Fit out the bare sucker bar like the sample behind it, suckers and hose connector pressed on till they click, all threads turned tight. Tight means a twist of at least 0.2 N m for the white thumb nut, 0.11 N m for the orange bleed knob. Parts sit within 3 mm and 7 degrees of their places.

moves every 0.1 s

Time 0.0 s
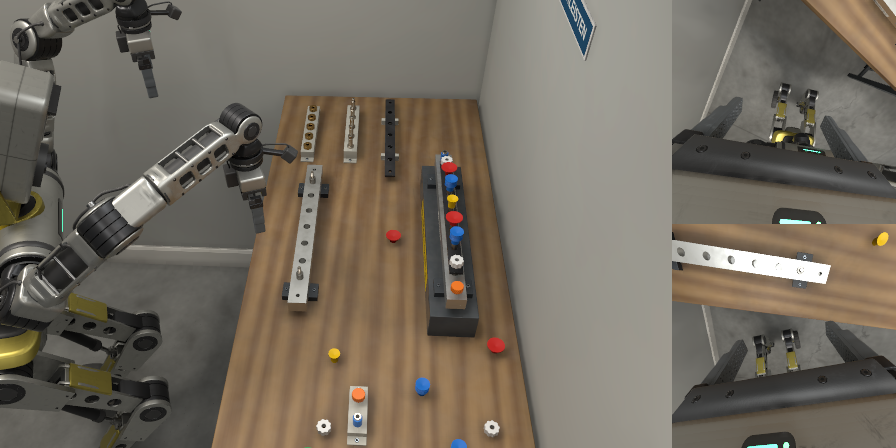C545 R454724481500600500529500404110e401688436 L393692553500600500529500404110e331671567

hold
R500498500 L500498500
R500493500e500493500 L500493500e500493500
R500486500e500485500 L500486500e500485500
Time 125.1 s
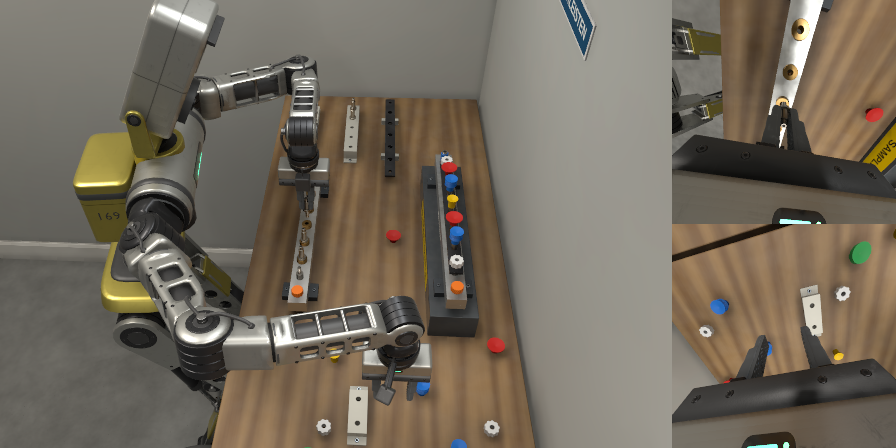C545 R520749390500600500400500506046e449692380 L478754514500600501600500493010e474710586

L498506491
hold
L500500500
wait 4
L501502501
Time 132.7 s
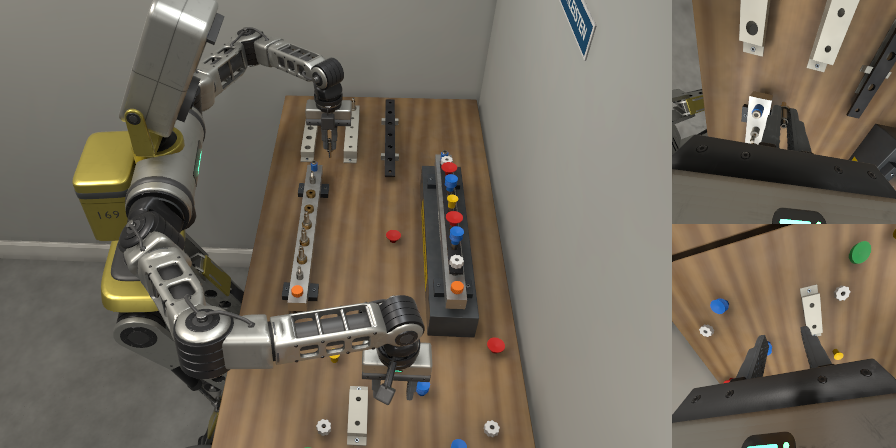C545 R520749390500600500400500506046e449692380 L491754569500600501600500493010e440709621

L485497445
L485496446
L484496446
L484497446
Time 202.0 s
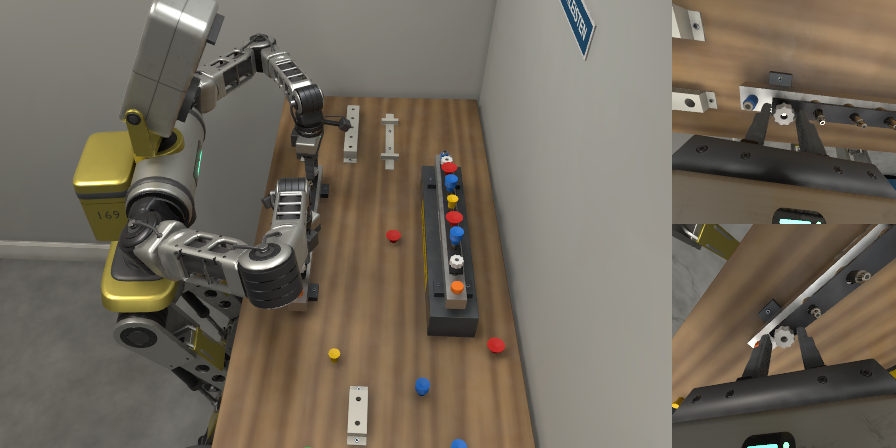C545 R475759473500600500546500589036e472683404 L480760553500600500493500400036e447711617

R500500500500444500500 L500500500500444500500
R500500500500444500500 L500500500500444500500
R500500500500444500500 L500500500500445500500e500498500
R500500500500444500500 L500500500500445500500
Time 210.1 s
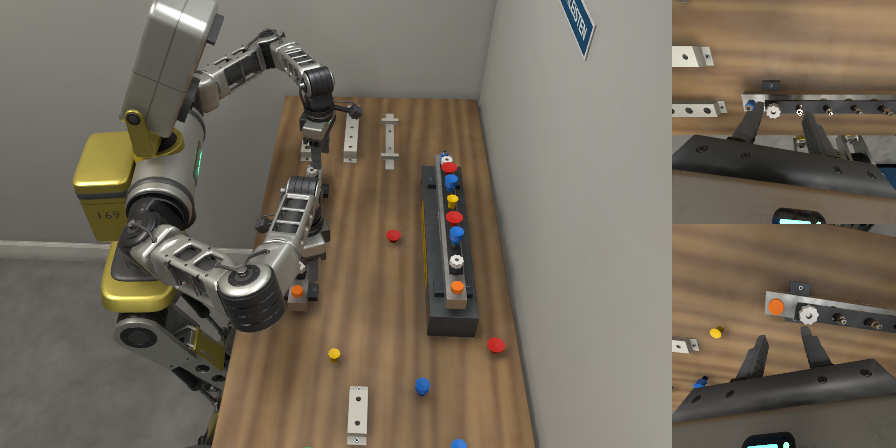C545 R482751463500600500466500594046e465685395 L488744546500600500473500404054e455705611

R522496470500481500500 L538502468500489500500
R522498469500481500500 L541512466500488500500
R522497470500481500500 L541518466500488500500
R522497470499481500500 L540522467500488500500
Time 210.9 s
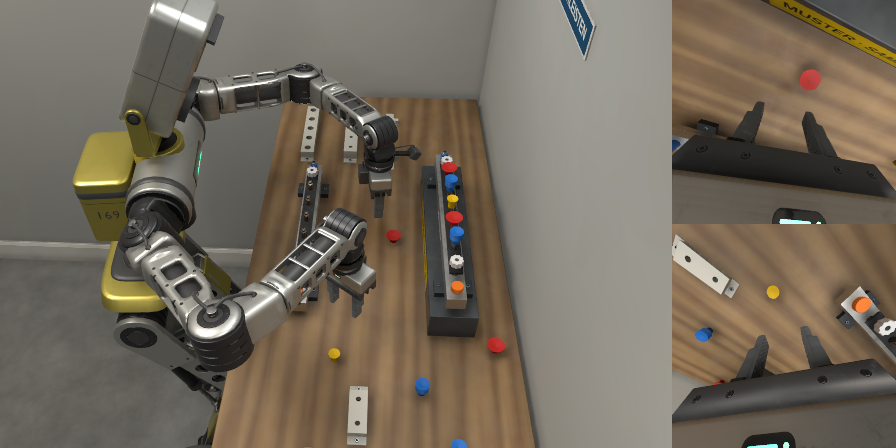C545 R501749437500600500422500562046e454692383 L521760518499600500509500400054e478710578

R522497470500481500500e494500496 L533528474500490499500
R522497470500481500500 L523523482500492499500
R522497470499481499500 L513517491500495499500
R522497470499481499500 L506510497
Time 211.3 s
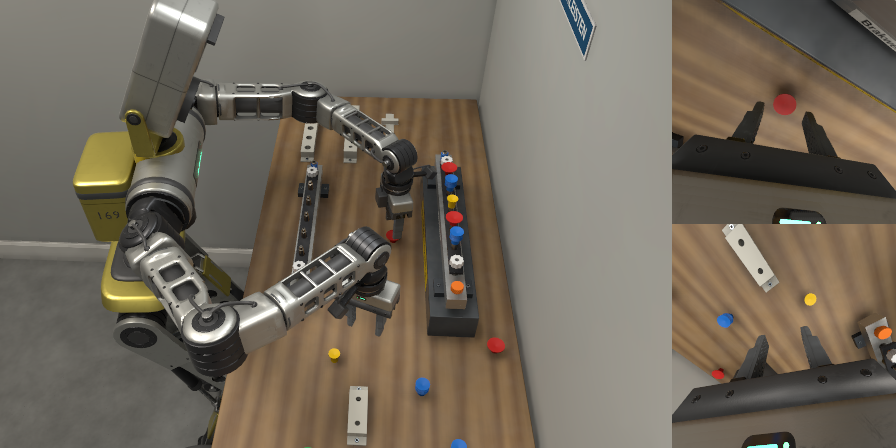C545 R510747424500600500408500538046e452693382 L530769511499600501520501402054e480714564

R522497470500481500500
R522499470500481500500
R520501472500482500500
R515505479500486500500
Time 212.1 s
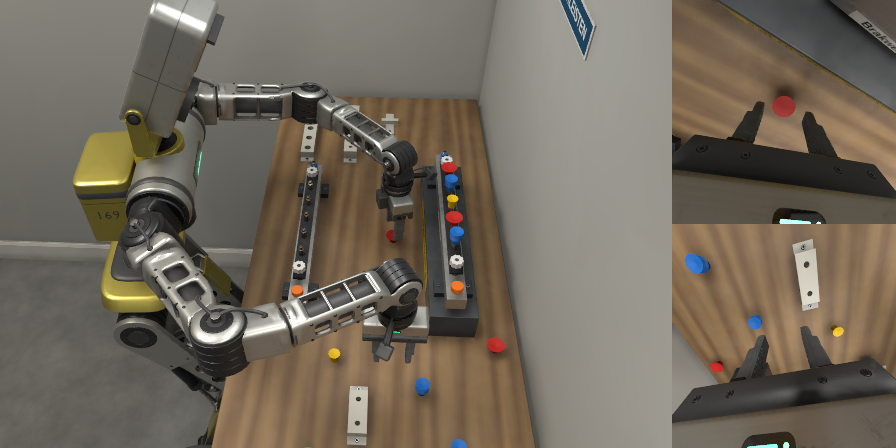C545 R521749409500600500400500506046e454695382 L530769511500600500519500402054e480714563

hold
L500502500
L499512500
L499522501
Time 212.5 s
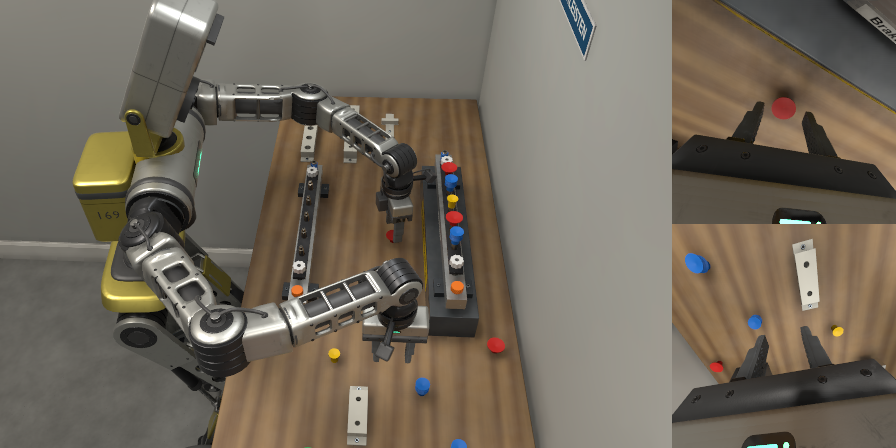C545 R521749409500600500400500506046e454695382 L530772511500600500519500402054e480715563

L499522501
L500515500
L500508500
hold
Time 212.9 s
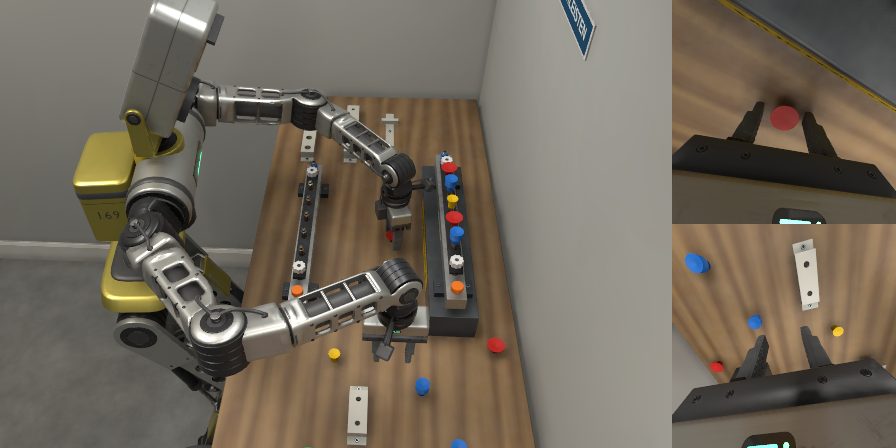C545 R521749409500600500400500506046e454695382 L529778511500600500519500402054e480718563

hold
hold
L500499500500499500475
hold
hold
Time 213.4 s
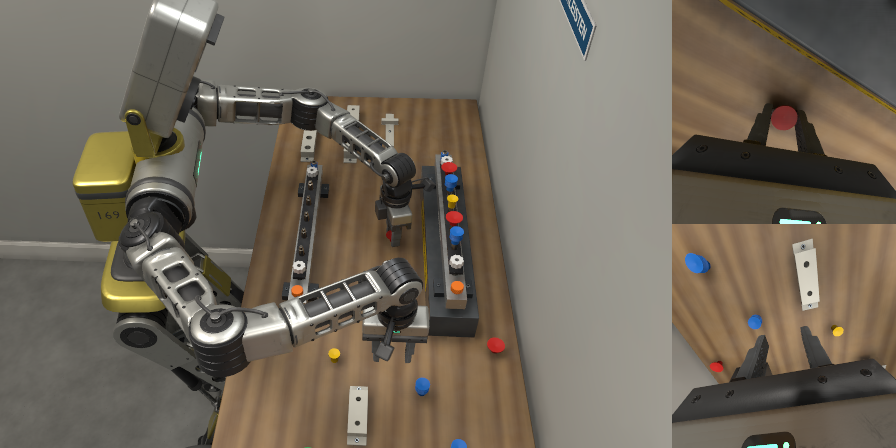C545 R521749409500600500400500506046e454695382 L530778511500600500520500402029e480718563

hold
hold
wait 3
L500494500
L499487500
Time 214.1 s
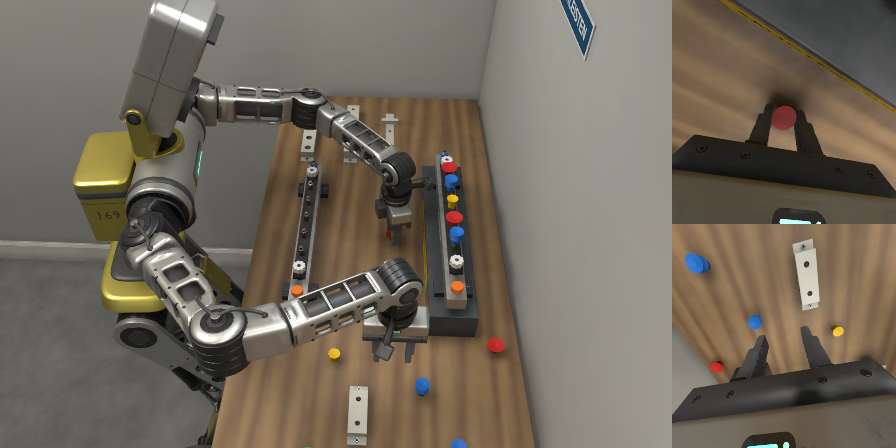C545 R521749409500600500400500506046e454695382 L530776511500600500520500402030e480718563

L493481504
L484480510
L474479517
L465479521
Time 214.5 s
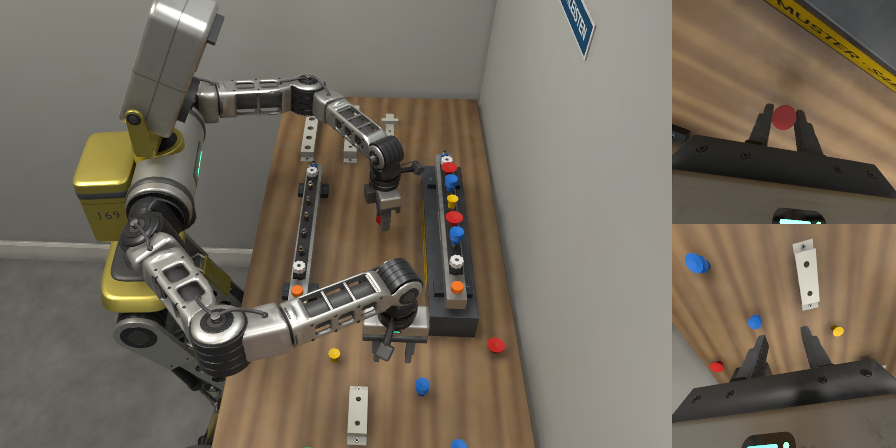C545 R521749409500600500400500506046e454695382 L521768516500600500520500402030e479714572

L460480524
L458480525
L458481525
L458481525
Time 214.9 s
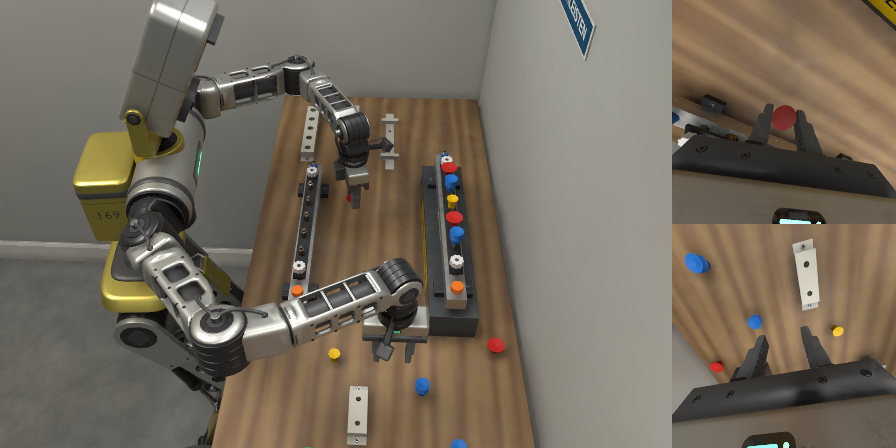C545 R521749409500600500400500506046e454695382 L504759527501600500520500402030e472711589

L458481525
L459481525
L461483523
L464487521
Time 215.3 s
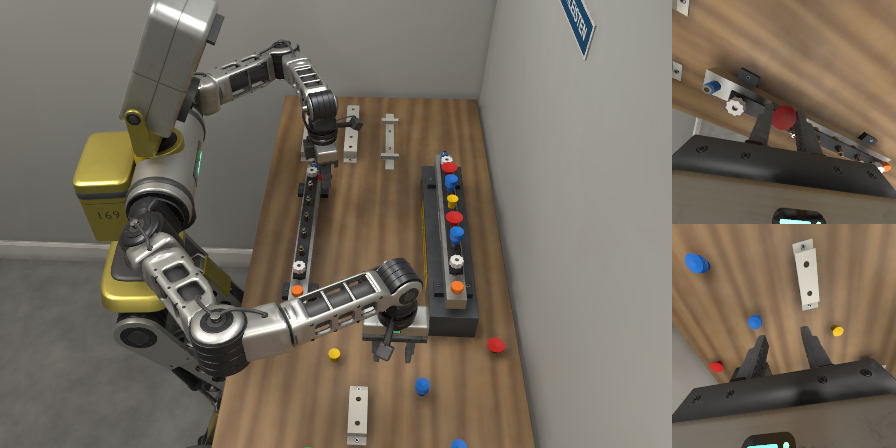C545 R521749409500600500400500506046e454695382 L487752537501600500520500402030e463708603

L474494515
L485500509
L494503504
L498502501
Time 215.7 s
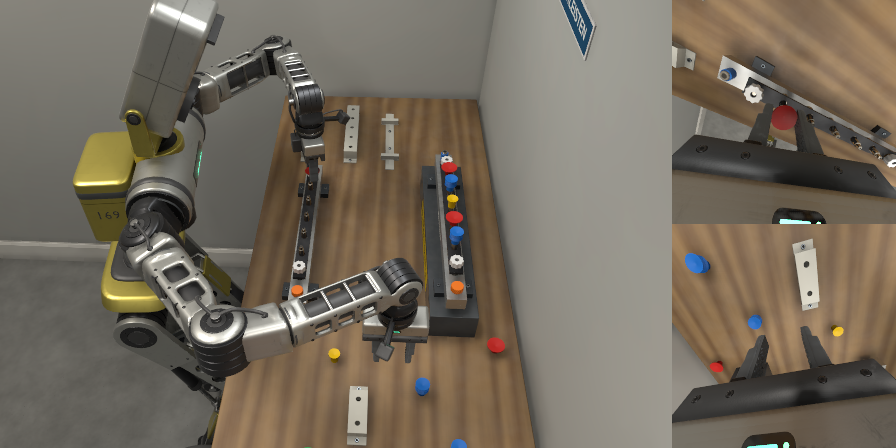C545 R521749409500600500400500506046e454695382 L481751541500600500520500402031e458708608

hold
L500500500500501501497
hold
L500500500500500500500
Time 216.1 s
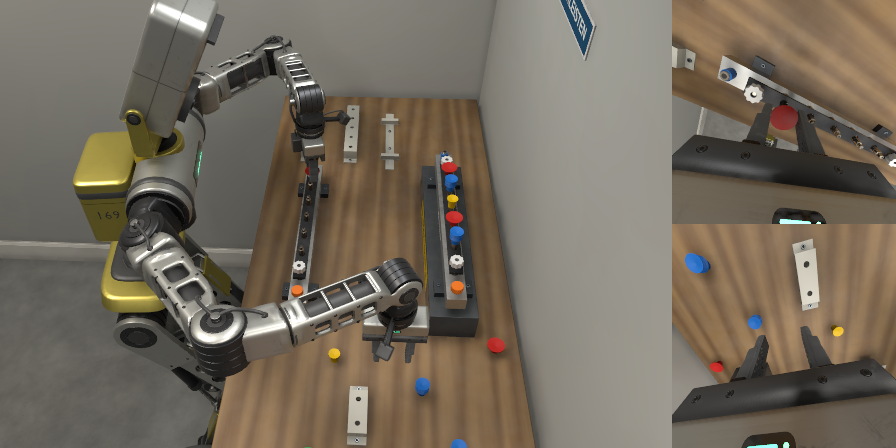C545 R521749409500600500400500506046e454695382 L481751541499600500519501402034e458708608

L500500499500500499504
hold
hold
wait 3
L497502500500500500490
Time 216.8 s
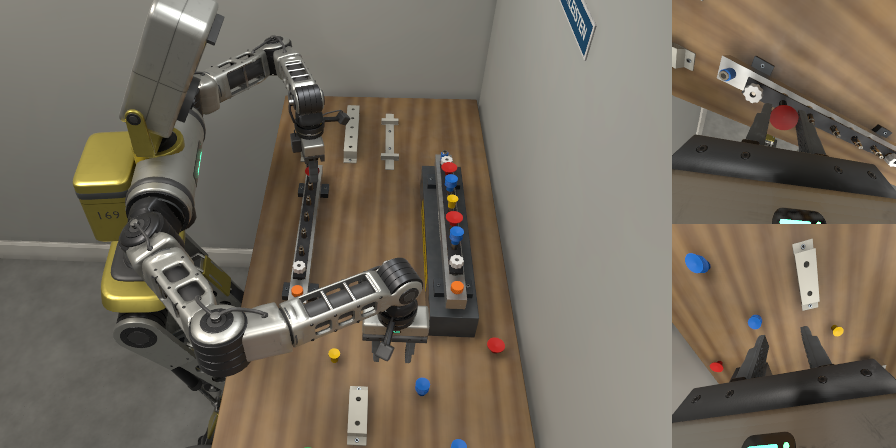C545 R521749409500600500400500506046e454695382 L481751541500600500519500402034e458708608

L494504500
L495506501
L498506501
L500509500
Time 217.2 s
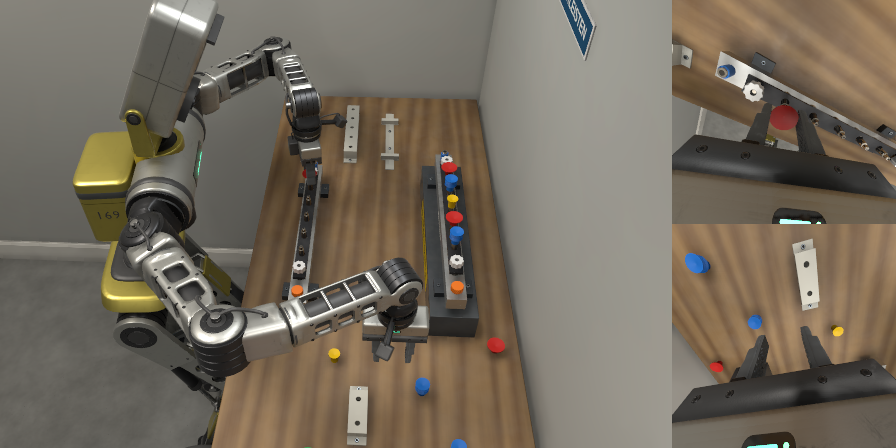C545 R521749409500600500400500506046e454695382 L479754541500600500519500402034e458709609

L500510500
L500507500
hold
L500501500
hold
L500502500
L500506500
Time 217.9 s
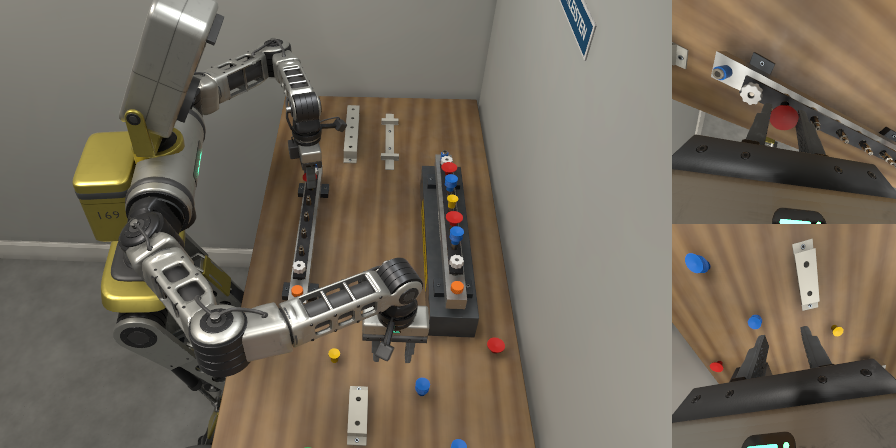C545 R521749409500600500400500506046e454695382 L479756541500600500519500402034e457711609

L500511500
L500515500
L500517500
L500518500
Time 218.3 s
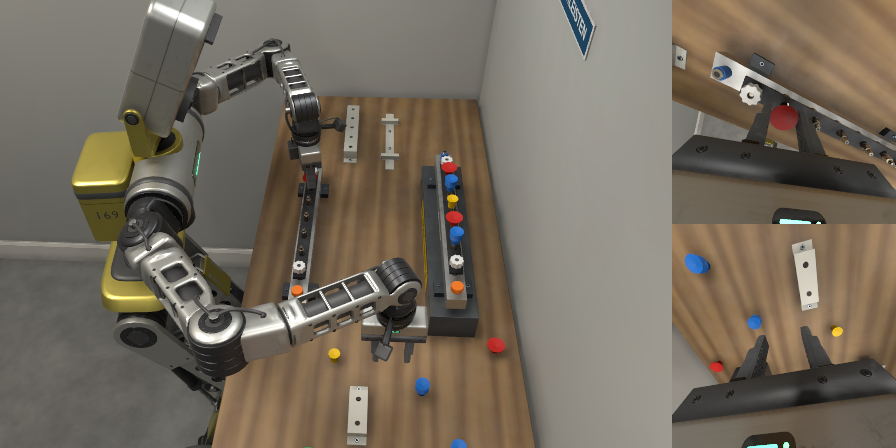C545 R521749409500600500400500506046e454695382 L479757541501600500519500402034e457711609

L500516500
L500509500
L500501500
L500498500
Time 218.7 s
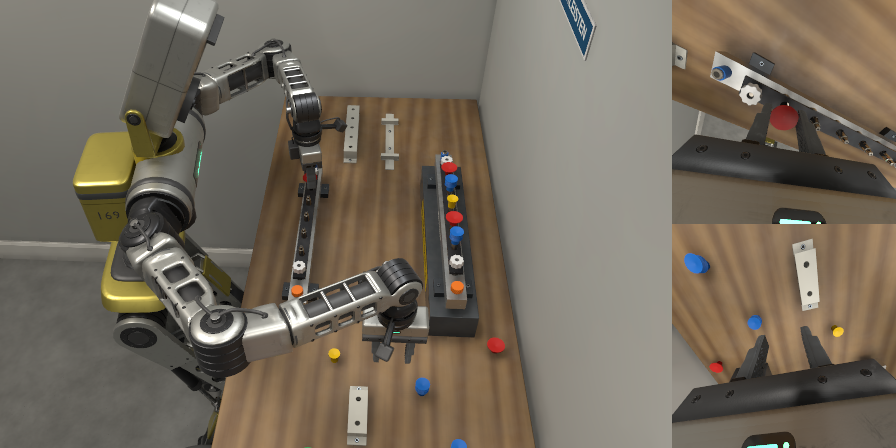C545 R521749409500600500400500506046e454695382 L479756541500600500519500402034e458711609

L500497500
hold
hold
hold
L500497500500499500513
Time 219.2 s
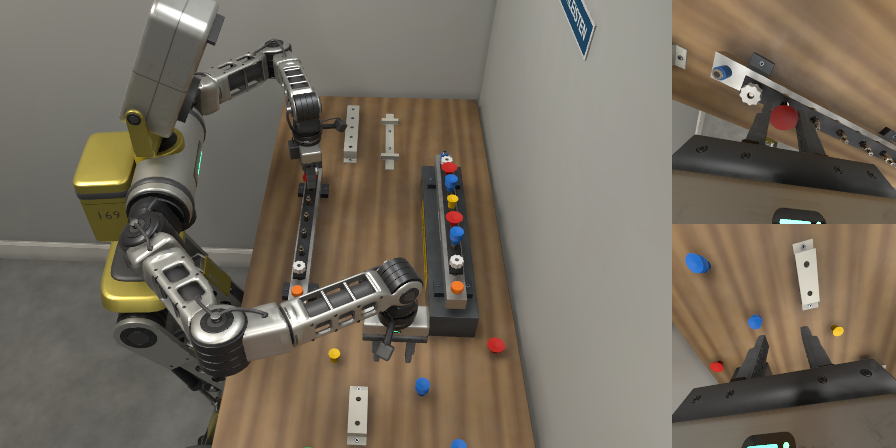C545 R521749409500600500400500506046e454695382 L479756541500600500519500402034e458711609

hold
L500498501500500500500
hold
L500501500
hold
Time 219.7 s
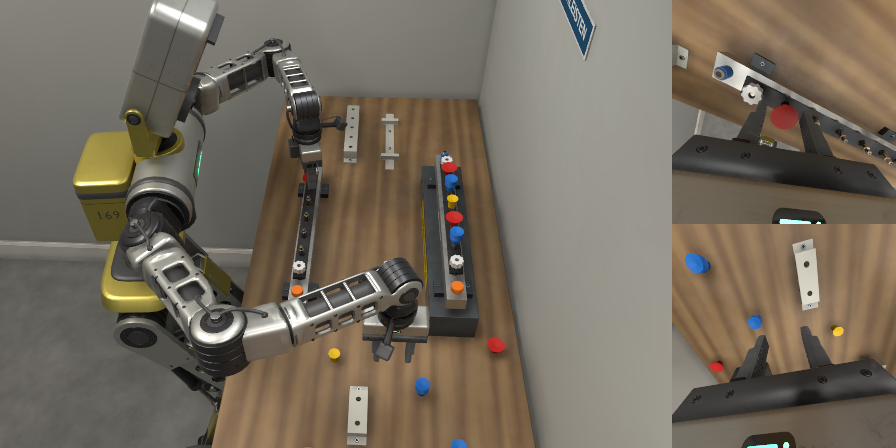C545 R521749409500600500400500506046e454695382 L479756541500600500520500402047e457711609

hold
hold
R504505500 L499493500
R510511500 L500487501500499500540e500490501
R519520499e515501511 L503485508500493500540
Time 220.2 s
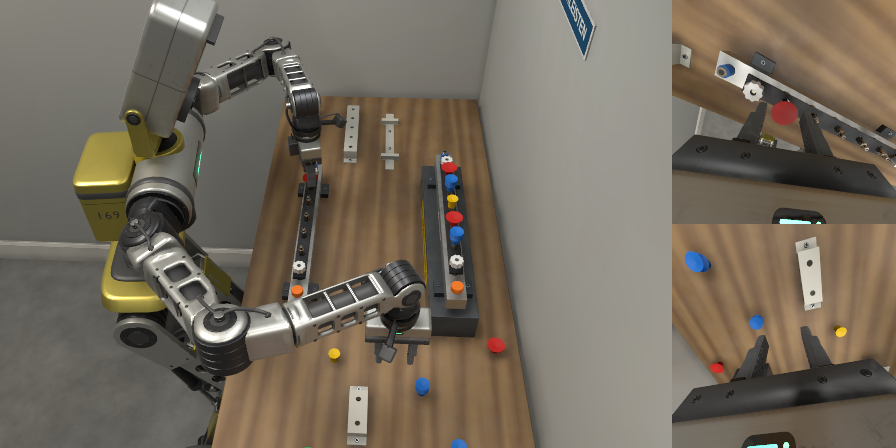C545 R523751409500600500400500506046e456696383 L479753541500600500520500402059e458709609

R527528499e521504516 L506487516500487500540
R529532499 L508491522500483500523
R527534499 L509495526500481501500
R519527499 L509497528500481500500
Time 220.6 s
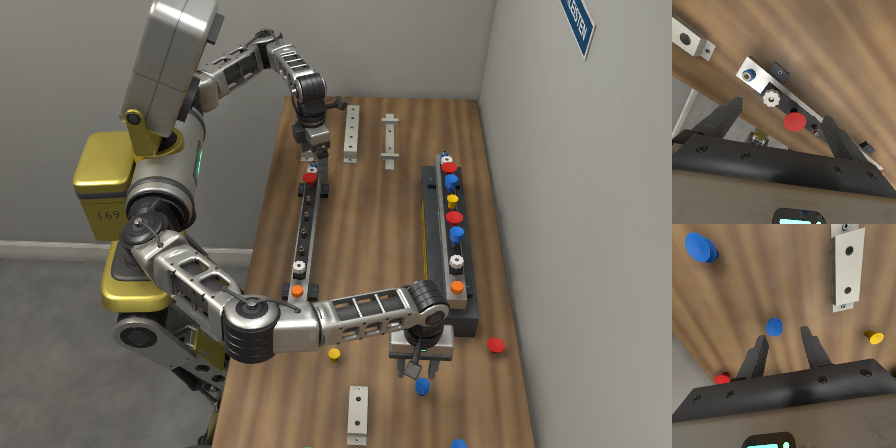C545 R534764408499600500400499506046e465699391 L482749550500600500542500409110e452706614

R510517500 L509498528500481500500
R503508500 L509498527500481500500
L509498527500482500500
L510499528500482500500
